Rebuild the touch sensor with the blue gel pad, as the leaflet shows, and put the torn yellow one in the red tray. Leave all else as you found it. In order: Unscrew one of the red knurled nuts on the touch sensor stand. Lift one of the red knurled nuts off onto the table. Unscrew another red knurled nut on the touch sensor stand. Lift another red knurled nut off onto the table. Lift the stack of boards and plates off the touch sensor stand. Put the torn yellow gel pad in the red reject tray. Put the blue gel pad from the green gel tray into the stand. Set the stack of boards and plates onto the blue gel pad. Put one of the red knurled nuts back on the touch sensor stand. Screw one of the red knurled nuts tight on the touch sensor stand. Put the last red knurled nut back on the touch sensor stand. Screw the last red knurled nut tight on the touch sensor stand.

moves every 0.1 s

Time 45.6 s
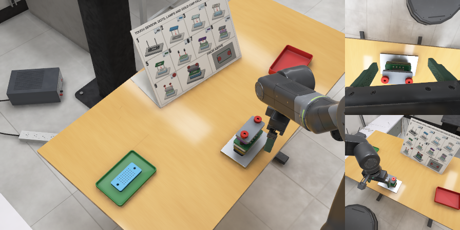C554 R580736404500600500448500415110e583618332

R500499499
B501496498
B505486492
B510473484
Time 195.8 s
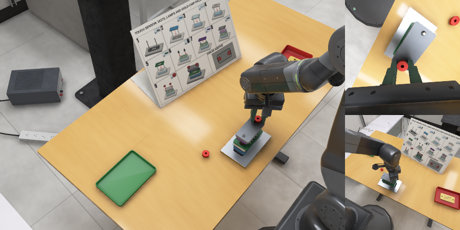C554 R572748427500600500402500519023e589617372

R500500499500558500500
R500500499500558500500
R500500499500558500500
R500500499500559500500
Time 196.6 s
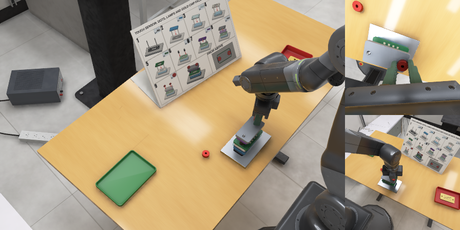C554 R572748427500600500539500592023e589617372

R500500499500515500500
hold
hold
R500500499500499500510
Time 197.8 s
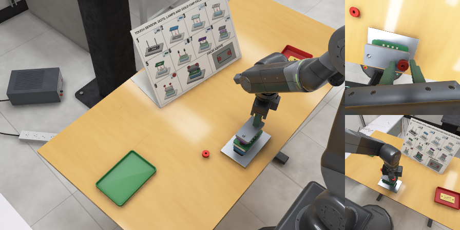C554 R572748427500600500531500595032e589617372

R500500500501447500500
R501499500500445500500
R501500499500444500500
R500500499500444500500
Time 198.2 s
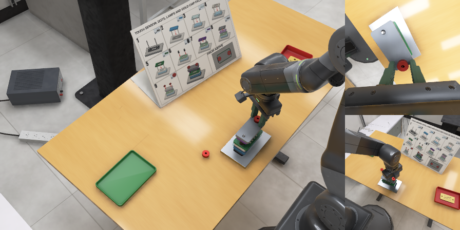C554 R572748427500600500448500586032e589617372

R500499499500445500500
R500500500500445500500
R500500499500444500500
R500500499500444500500
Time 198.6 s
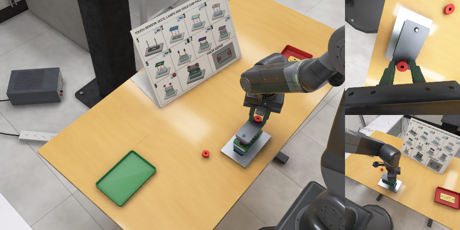C554 R572748427500600500401500517032e589617372

R501499499500444500500
R501500500500444500500
R500500500500445500500
R500500499500445500500
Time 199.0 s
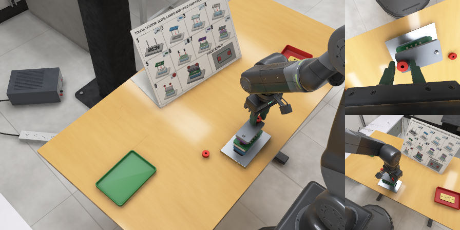C554 R572748427499600500416500445032e589617372

R500499499500444500500
R500499499500444500500
R500500500500444500500
R500500500501444500500
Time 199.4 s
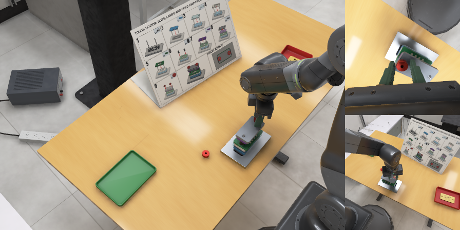C554 R572748427500600500498500400032e589617372

R500500499501445500500
R501499499500445500500
R501499499500444500500
R500500500500444500500
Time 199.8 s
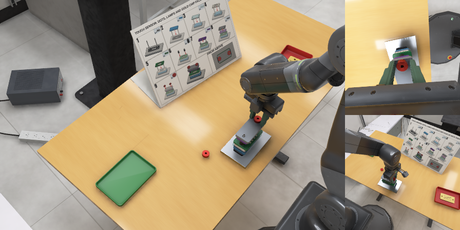C554 R572748427500600500574500433032e589617372

R500500499500444500500
R500500499500444500500
R500499499500445500500
R500500500500446500500
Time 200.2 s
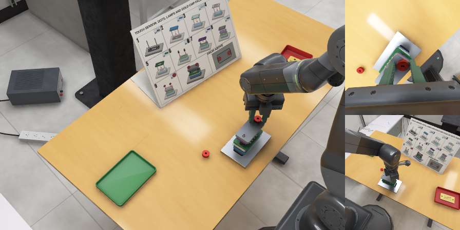C554 R572748427500600500599500512032e589617372

R500500500500464501500
R501499499500486500500
R501499499
hold
hold
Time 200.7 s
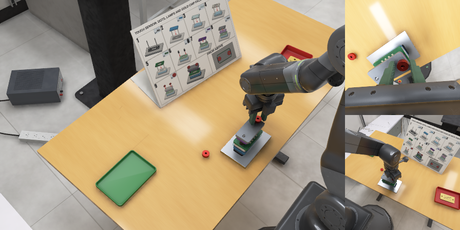C554 R572748427500600500594500535032e589617372

hold
R500500500500500501486
hold
R500499499
hold
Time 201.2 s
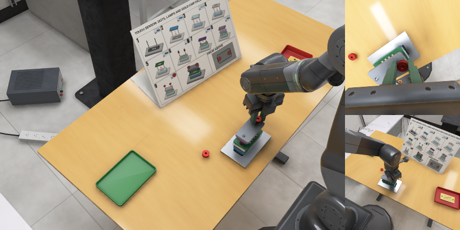C554 R572748427499600500594501535023e589617372

hold
hold
R500499499500509500494
R500499499500530500500
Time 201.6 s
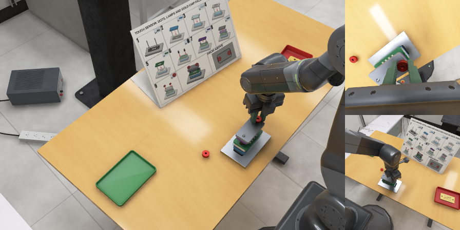C554 R572748427499600500597500523022e589617372

R500499499500547500500
R500499499500553500500
R500499499500554500500
R500499499500554500500
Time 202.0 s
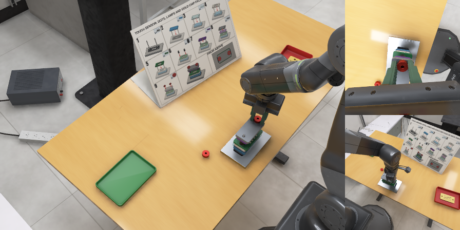C554 R572748427500600500584501445022e589617372

R500499499500554500500
R500499499500554500500
R500499499500554500500
R500499499500554500500
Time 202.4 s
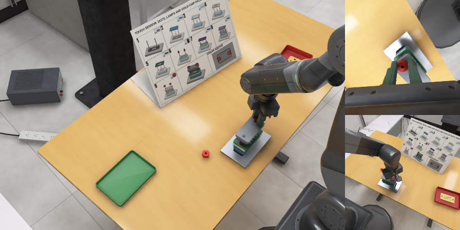C554 R572748427500600500516500401022e589617372

R500499499500554500500
R500499499500554500500
R500499499500554500500
R500499499500554500500
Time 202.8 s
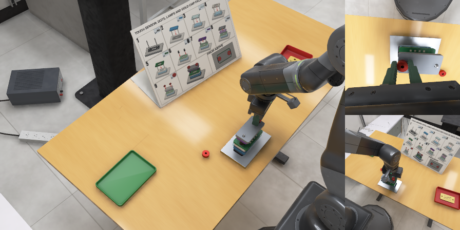C554 R572748427500600500446500416022e589617372

R500499499500554500500
R500499499500554500500
R500499499500552500500
R500499499500546500500
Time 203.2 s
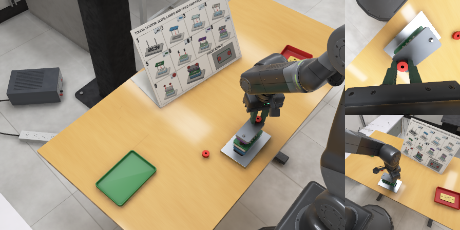C554 R572748427500600500400500491022e589617372

R500499499500541500500
R500499499500539500500
R500499499500539500500
R500499499500539500500
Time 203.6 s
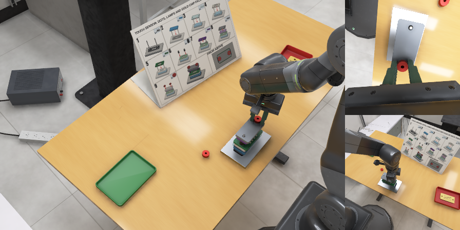C554 R572748427500600500413500549022e589617372

R500499499500539500500
R500499499500539500500
R500499499500540500500
R500499499500540500500
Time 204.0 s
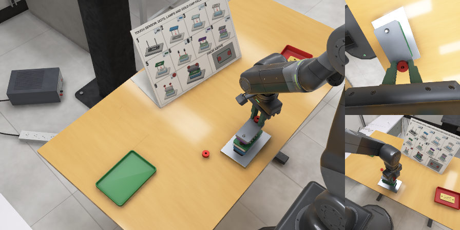C554 R572748427500600500448500585024e589617372

R501499500500534500500
R501499500501519500500
hold
R500499499500501500500
